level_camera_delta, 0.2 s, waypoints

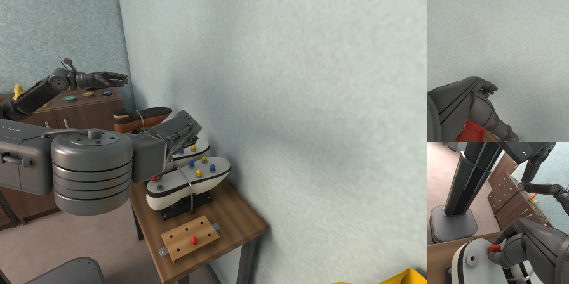R -159 457 535, 0 100 -1, -93 1 36, 4, tips 13 27 104, 14 50 105, 5 36 59, -8 34 53, -17 33 48. L -368 291 901, 93 9 -36, -36 -2 -93, 81, tips 13 10 103, 18 -89 104, 3 -89 105, -11 -90 102, -24 -88 86. Base. Camera 592, 2 53 85, 100 -3 0

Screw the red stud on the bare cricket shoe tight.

R500500499500615499496t502517494i502485494m500500496r500500497l500500497 L499500500500500500500 B500500500
